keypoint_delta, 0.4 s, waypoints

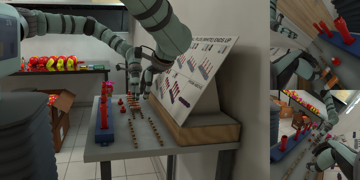R 29 175 570, -23 97 -3, -11 0 99, 30, tips 13 18 105, 18 60 105, 4 61 105. L -3 263 793, 2 100 -5, -14 5 99, 22, tips 13 -22 104, 18 -56 105, 3 -56 105. Base. Camera 1107, 0 28 96, 100 0 0

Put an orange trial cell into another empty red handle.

R500500500499500505500500496t500499500i500499500m500500500 L503534493497498508496502517t500500500i500500500 B500500500
